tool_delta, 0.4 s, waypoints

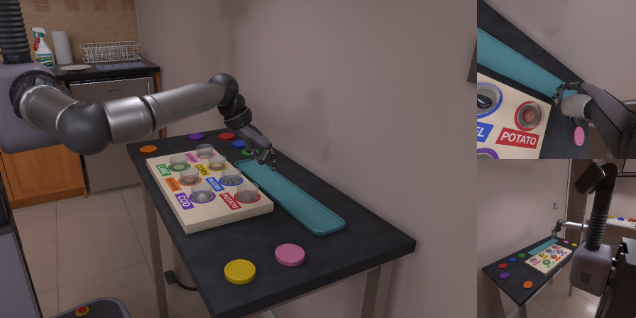R 27 368 804, -18 98 -1, 98 18 4, 0, tips 28 66 80, 24 92 102, 4 33 54, -8 32 49. Base. Camera 1336, -1 40 92, 100 2 0

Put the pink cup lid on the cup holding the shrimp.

R500500500500500500563t488433526i496497503m501543551r500501505 B500500500
